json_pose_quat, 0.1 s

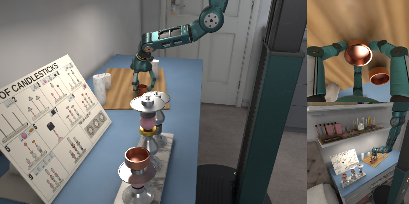R 436 -40 797, 0 0 -100, -71 71 0, 55, tips 0 -35 152, 31 18 152, -31 18 152. Base. Camera 112 1040 1285, 21 -87 -45, -97 -24 1
{"arm": {"position": [0.436, -0.040, 0.797], "rotation": [0.000, 0.383, -0.924, 0.002], "gripper": 0.055, "thumb": [0.000, -0.035, 0.152], "index": [0.031, 0.018, 0.152], "middle": [-0.031, 0.018, 0.152]}, "base": [0.000, 0.000, 0.000]}

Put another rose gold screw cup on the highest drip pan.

{"arm": {"position": [0.436, -0.038, 0.804], "rotation": [0.000, 0.387, -0.922, 0.002], "gripper": 0.037, "thumb": [0.000, -0.022, 0.149], "index": [0.017, 0.010, 0.147], "middle": [-0.017, 0.010, 0.147]}}
